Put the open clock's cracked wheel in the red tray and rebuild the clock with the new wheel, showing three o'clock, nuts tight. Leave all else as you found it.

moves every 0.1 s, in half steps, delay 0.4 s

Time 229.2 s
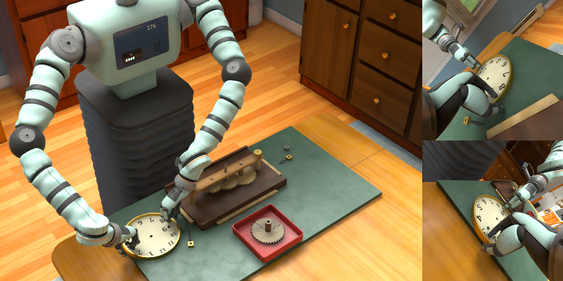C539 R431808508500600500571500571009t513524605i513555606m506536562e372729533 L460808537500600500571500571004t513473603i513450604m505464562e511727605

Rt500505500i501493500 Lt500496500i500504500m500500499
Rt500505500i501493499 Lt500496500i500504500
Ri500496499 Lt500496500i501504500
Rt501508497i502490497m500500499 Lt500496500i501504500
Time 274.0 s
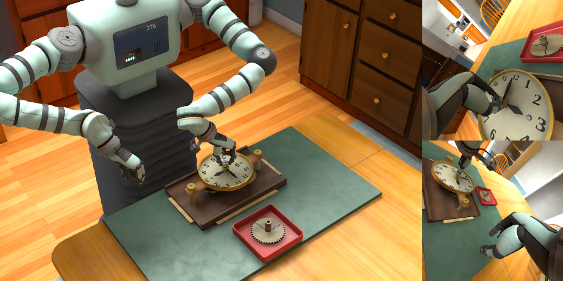C539 R436769539501600501591500458015t513520605i512558606m505536562e349695537 L501785572500600500400500493006t513474604i513448605m505463553e530724616

L501502502498492501500t500491497i501509497
L501502502498482501500t500498500i500502500
L501502502501466502500t501501500i500499500
L501502502501448502500t501501500i500499500
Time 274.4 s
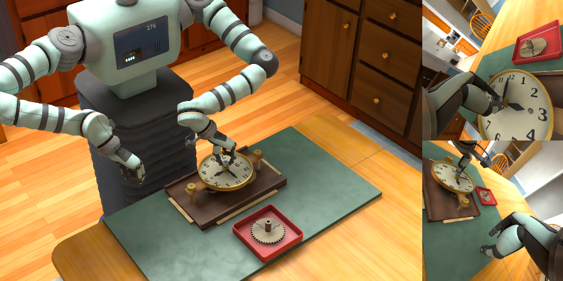C539 R436769539501600501591500458015t513520605i512558606m505536562e349695537 L501785572501600500400501505006t513474604i513448605m505463553e532728620

L501502502500426500500t501502500i500498500
L501502502500406500500t500502500i500498500e469454460
L501500502500398500500t500504500i500495500m500500502
L501500504500396500500i500496500m500502504
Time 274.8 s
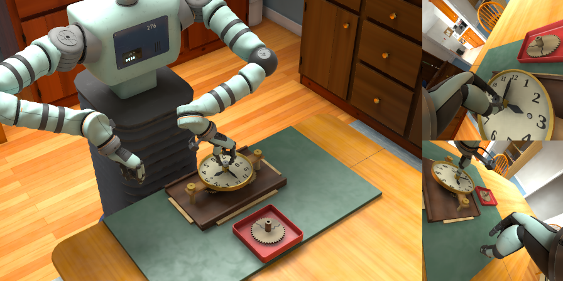C539 R436769539501600500591500458015t513520605i512558606m505536562e349695537 L501785572500600500401500485009t513476605i513446606m505463553e531725617

L501500504500396500500m500501506
L503500501501398502500m500501506
L503502501501398502500m500499505
L501502502500396500500
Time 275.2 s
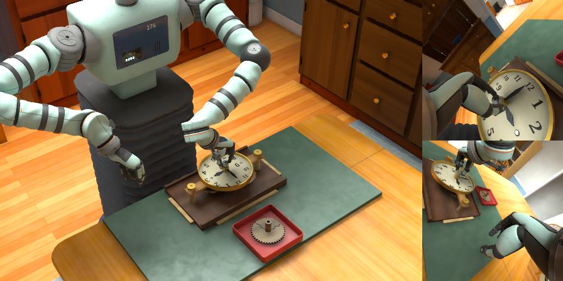C539 R436769539501600500591500458015t513520605i512558606m505536562e349694537 L501785572500600500436500423014t513479605i513443606m505463554e525716609

L501502504498396501500
L501502504498398501500m500500501
L501502504501398502500
L501502504501398502500
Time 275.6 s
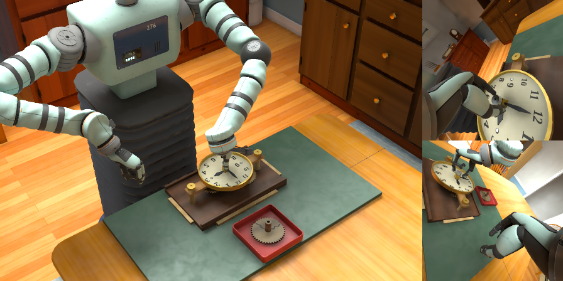C539 R436769539501600500591500458015t513520605i512558606m505536562e349694537 L501785572500600500511500401016t513481605i513441606m505464561e525714609

L501502504498398501500e561492567
L501502504498398501500
L500502506498398501500
L499502504498396501500e545468564
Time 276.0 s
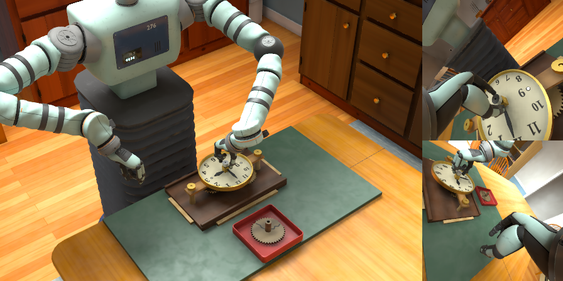C539 R436769539501600501591500458015t513520605i512558606m505536562e349694537 L501785572500600501579500439016t513481605i513441606m505464562e535715617

L499504504497396499500
L499504504497400499500
L499500503498420501500
L494498506499442504500e499460498
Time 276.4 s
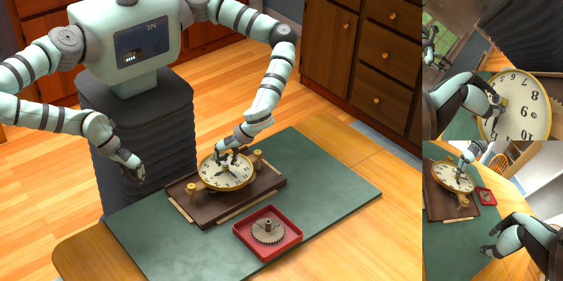C539 R436769539501600501591500458015t513520605i512558606m505536562e349694537 L501785572501600501599499515016t513481605i513441606m505464562e547714632

L491500505499450504500e515534535
L497502503498444501500e518570551
L503502503499424498500
L503500501499404498500
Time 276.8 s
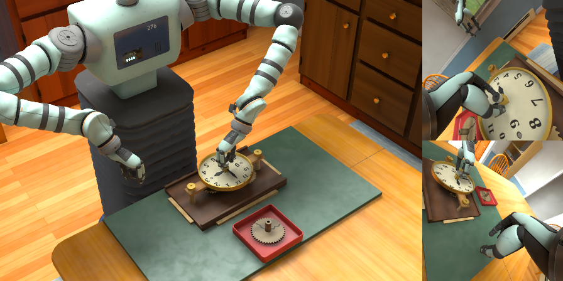C539 R436769539501600500591500458015t513520605i512558606m505536562e349695537 L502785572501600501568499574016t513481605i513441606m505464562e551699636

L502502499497394499500
L499502498497394499500
L497502499499394498500e460554454
L498502501499402498500
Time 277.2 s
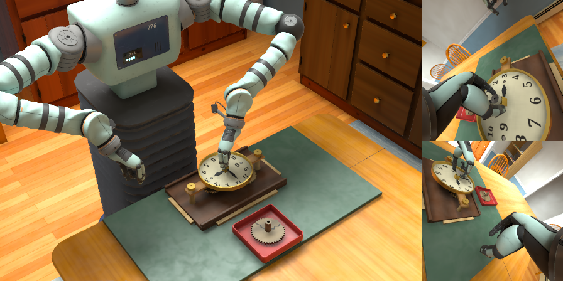C539 R436769539500600500591500458015t513520605i512558606m505536562e349694537 L501785572500600502522498597016t513481605i513441606m505464562e553712644

L499500503499440498500
hold
hold
hold
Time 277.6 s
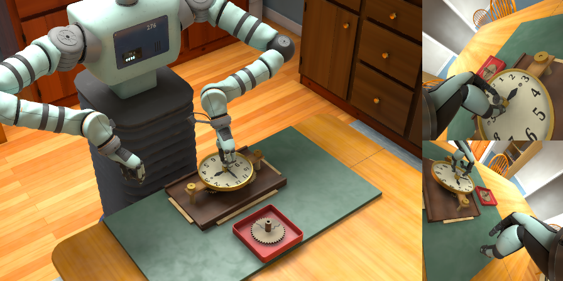C539 R436769539500600500591500458015t513520605i512558606m505536562e349694537 L501785572499600500445499583016t513481605i513441606m505464562e547728640

hold
hold
Lt499494500i500506500
L499502503
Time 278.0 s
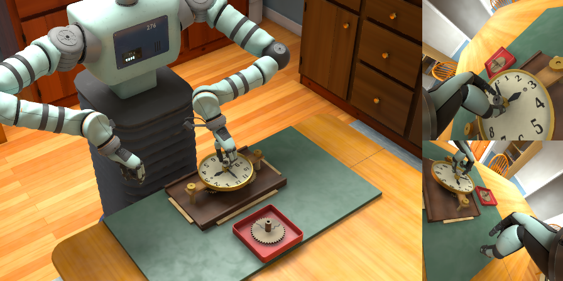C539 R436769539501600500591500458015t513520605i512558606m505536562e349694537 L501784572500600500432500573016t513481605i513441606m505464562e543732636

Li500506500
Lt500499499i500503499
Lt501493498i501508498m500500499
Lt501487496i502513495m500500497
Lt502484495i503516494
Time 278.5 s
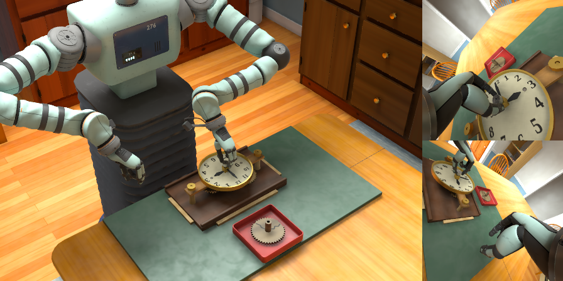C539 R436769539501600500591500458015t513520605i512558606m505536562e349694537 L501785572500600500432500573009t512476605i513445606m505464562e543732636

Lm500500497
L501502502500522500500i502515495m500500497
L501502502500564500500e535460531
L501502502500592500500t502485495m500500497
L501502504498602501500
L499502504499604503500e534428529
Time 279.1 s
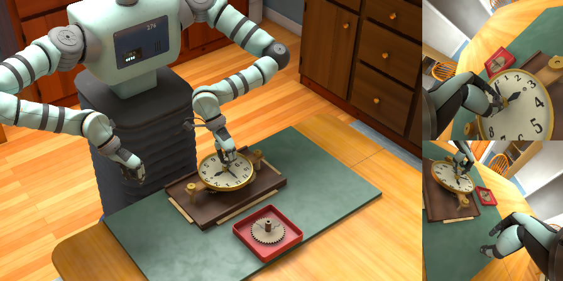C539 R436769539500600500591500458015t513520605i512558606m505536562e349694537 L501785572500600500432500573006t512475604i514448605m505464559e543732636

L499502504501604502500t500486496m500500498
L499502503501590502500
L499500503499566503500e496412461
L499500503501550502500i503517494m500499499
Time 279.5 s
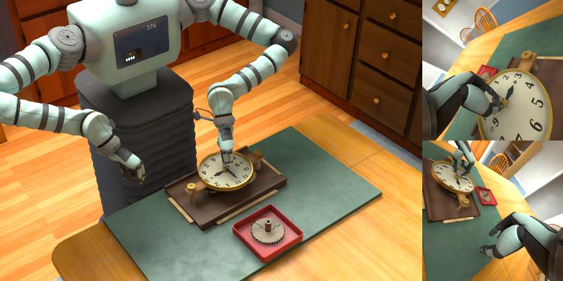C539 R436769539501600500591500458015t513520605i512558606m505536562e349694537 L501785572501600500487500599006t514474604i513447605m506463556e551723645

L501502502500544500500e478424448
L502502499499544498500e489476478
L502502499499562496500
L501502504500588500500
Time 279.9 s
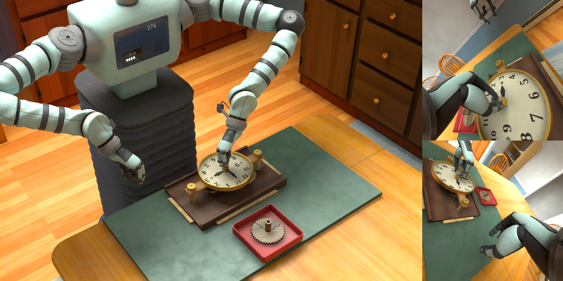C539 R436769539500600500591500458015t513520605i512558606m505536562e349695537 L501785572500600500551500586006t512473604i513447605m506463554e553706641

L501502504501600504500
L501502504501602502500
L499502503500604500500e460520439
L499502503500604500500
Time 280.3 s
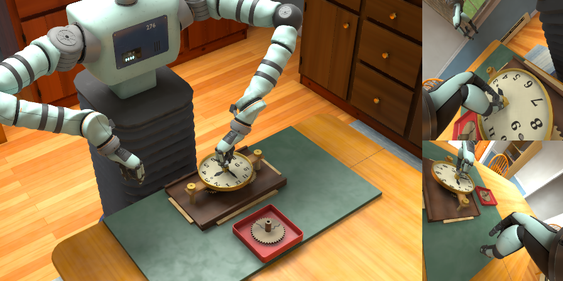C539 R436769539501600500591500458015t513520605i512558606m505536562e349694537 L501785572502600500580498561006t514474604i513448605m506463553e551702636

L501502504500602500500
L501502504500602500500e441496432
L501502504499604498500
L499502503499604498500
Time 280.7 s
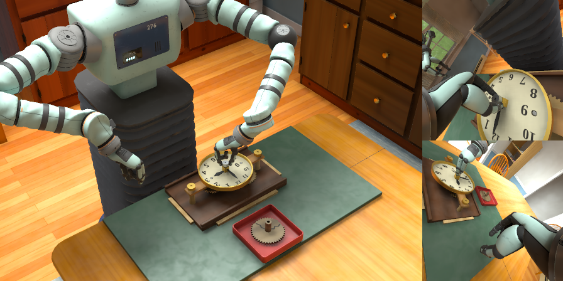C539 R436769539500600500591500458015t513520605i512558606m505536562e349695537 L501785572500600500599500487006t513473604i513447605m506463553e545714629

L499502503499602498500
L501502504499600498500
L501502504499600498500
L501502502499602498500e479484481
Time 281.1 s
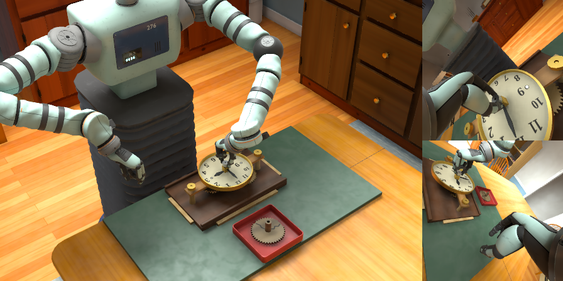C539 R436769539501600500591500458015t513520605i512558606m505536562e349694537 L501785572499600500560500420006t513474604i513447605m506463553e533715615

L501502502499602498500
L501502504499600498500
L501502504500600500500
L501502502500600500500
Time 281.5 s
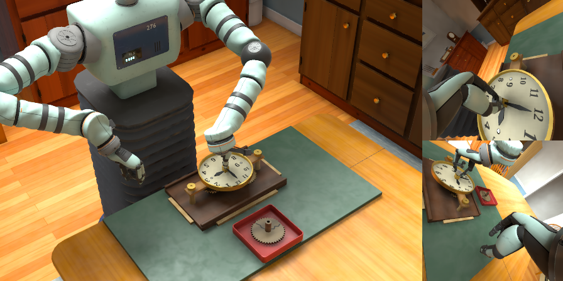C539 R436769539501600501591500458015t513520605i512558606m505536562e349694537 L501785572499600500486500401006t513474604i513448605m506463553e525715609

L501504502498600501500
L501502504498598501500
L501502504499566498500
L501502502499524498500
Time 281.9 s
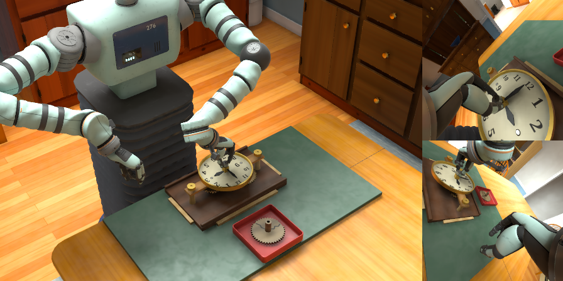C539 R436769539501600501591500458015t513520605i512558606m505536562e349694537 L501785572500600501420500440006t513474604i513448605m506463553e525716609

hold
hold
L501502502501492502500t500487496i502513495
L501502502501482502500t500495499i501506499
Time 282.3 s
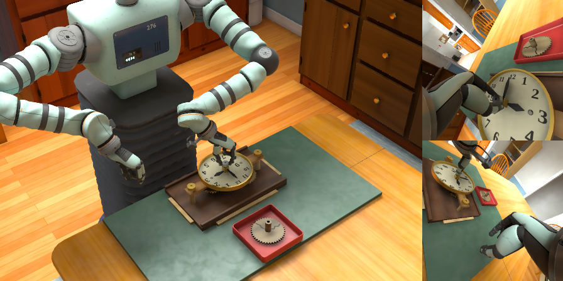C539 R436769539501600500591500458015t513520605i512558606m505536562e349695537 L501785572501600500400501503007t513474604i513448605m506463553e532725618

L501502502500466500500t501500500i500499500
L501502502500448500500t501501500i500499500
L501502502500426500500t501502500i500499500
L501502502500406500500t501502500i500498500
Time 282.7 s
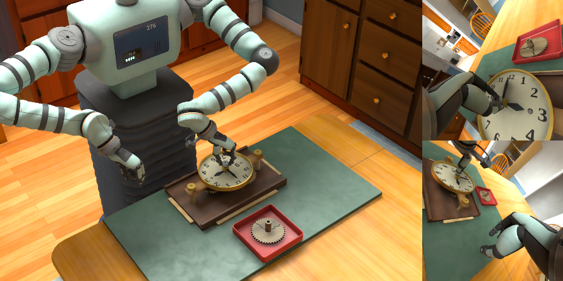C539 R436769539501600500591500458015t513520605i512558606m505536562e349694537 L501785572500600500400500503006t513474604i513448605m506463553e532725618

L501502502500396500500t500504500i500496500e475468472
L501500504500396500500i500496500m500501504
L501500504500398500500m500501506
L501500502500398500500m500501506
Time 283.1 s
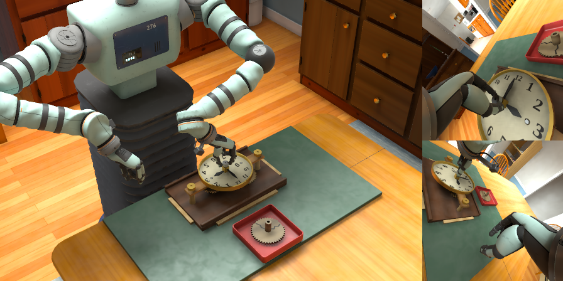C539 R436769539501600500591500458015t513520605i512558606m505536562e349694537 L501785572500600500407500464010t513477605i513446606m506462553e528718612

L501502502498396501500m500500505
L501502504498396501500
L501502504501398502500
L501502504501398502500m500500501
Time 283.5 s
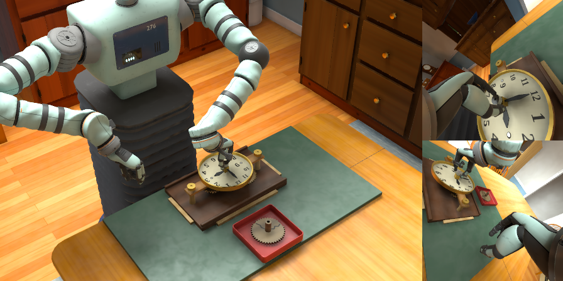C539 R436769539501600501591500458015t513520605i512558606m505536562e349695537 L501785572500600500462500408015t513480605i513442606m506464557e524714607

L501502504498398501500
L501502504498398501500e560510565
L501502504498396501500
L501502504498396501500
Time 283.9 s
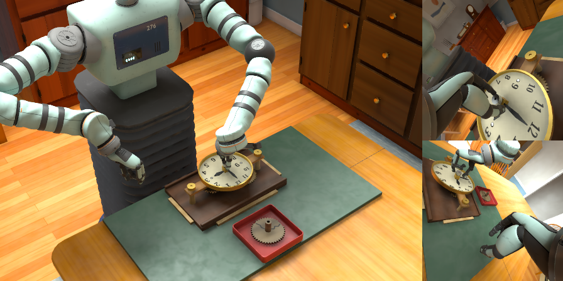C539 R436769539501600500591500458015t513520605i512558606m505536562e349695537 L501785572500600500540500408015t513480605i513441606m506464561e529714611

L501502504498398501500e552484572
L501502504498398501500
L501504504498398501500e534456550
L499502504497402499500
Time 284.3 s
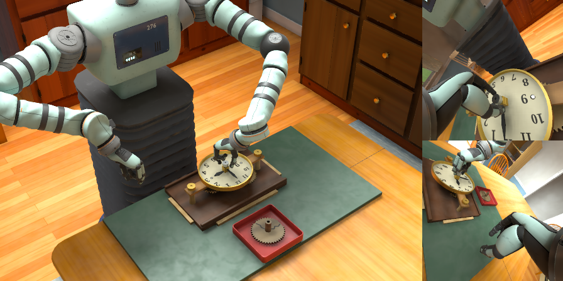C539 R436769539501600500591500458015t513520605i512558606m505536562e349694537 L501785572501600500594499466015t513480605i513441606m506464562e542716625

L497500505498418501500
L494500506499436503500e507470510
L491500505499442503500e514542540
L497502503498432501500e512582553
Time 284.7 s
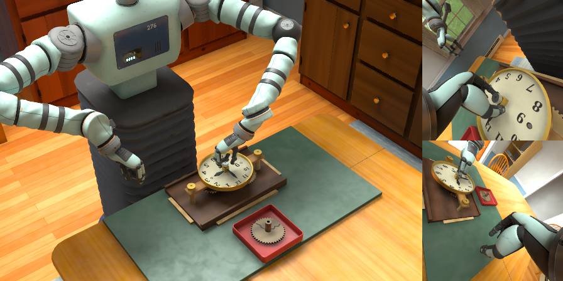C539 R436769539500600500591500458015t513520605i512558606m505536562e349694537 L502785572501600501590499544015t513480605i513441606m506464562e551710638

L503502503500412500500
L504500501497398499500
L499500498497394499500
L497502499497394499500
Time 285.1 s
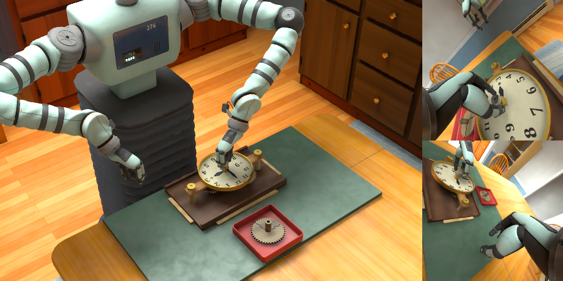C539 R436769539501600501591500458015t513520605i512558606m505536562e349695537 L500785572500600501554499584015t513480605i513441606m506464562e553707642

L498502501499394498500
L501502502499416498500e456542453
L499502503499458498500
hold
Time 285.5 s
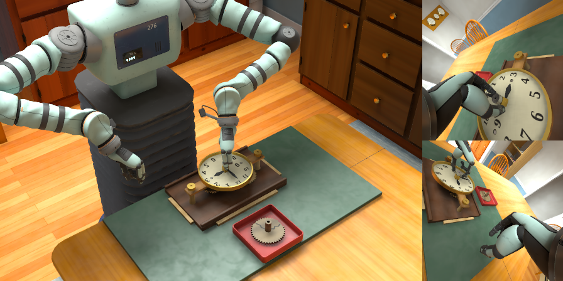C539 R436769539500600500591500458015t513520605i512558606m505536562e349695537 L501785572499600501484499599015t513480605i513441606m506464562e550725645

hold
hold
Lt500494500i500506500
hold
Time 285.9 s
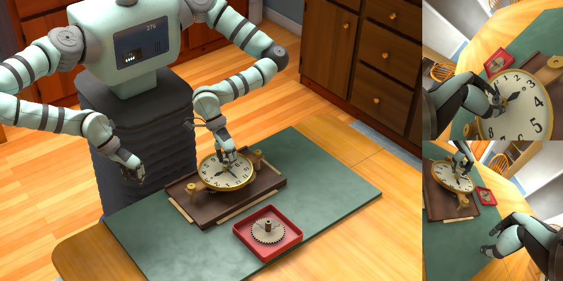C539 R436769539501600501591500458015t513520605i512558606m505536562e349695537 L501785572499600500432500573015t513480605i513441606m506464562e542735638

Li500507500
Lt500499499i500503499
Lt501494498i501508497
Lt501487496i502513495m500500498
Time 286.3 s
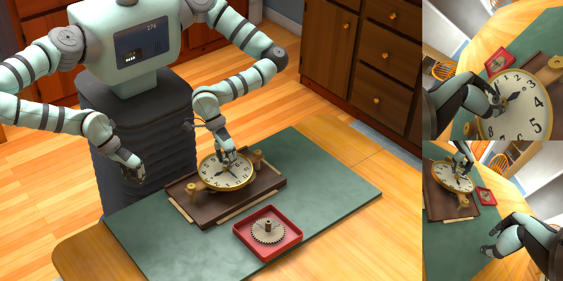C539 R436769539501600500591500458015t513520605i512558606m505536562e349695537 L501785572500600500432500573014t513479605i513442606m506464562e542735638

Lt502484495i503516494m500500497
hold
L499500503500518500500i502515495m500500497
L501502502500558500500m500500497
L501502502500588500500e547442542
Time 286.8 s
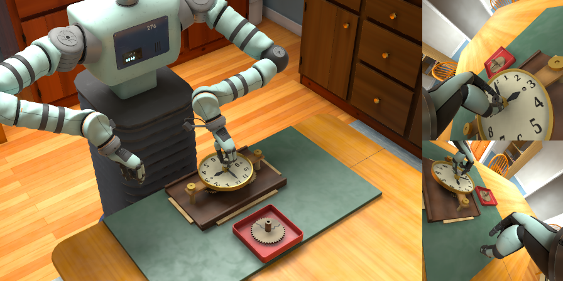C539 R436769539500600501591500458015t513520605i512558606m505536562e349695537 L501785572500600500432500573007t513475604i513447605m506464561e542735638

L501500504500598500500m500500497
L501502504500600500500
L499502504501600502500
L499502504501592502500t500487496i503516494m500499498e517414486
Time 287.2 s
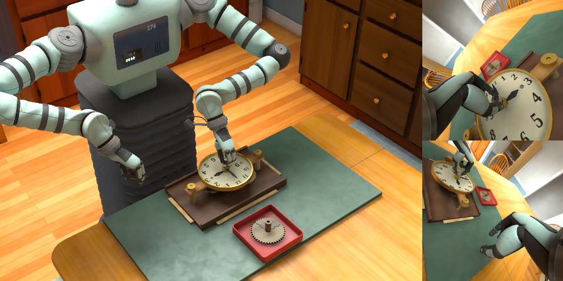C539 R436769539501600501591500458015t513520605i512558606m505536562e349695537 L501785572500600500448500585006t513474604i513448605m506464558e545732641

L499502503499576503500
L499500503501562502500e493406452
L503500503500558500500e488432455
L504502501499562498500e495502489
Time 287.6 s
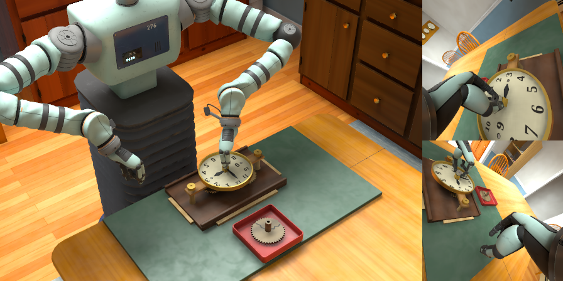C539 R436769539500600500591500458015t513520605i512558606m505536562e349694537 L501785572501600501521499598005t514473604i513447605m506464555e553719647

L501500502500570500500
L499500504501580502500
L501502504501590502500
L501502504501596502500
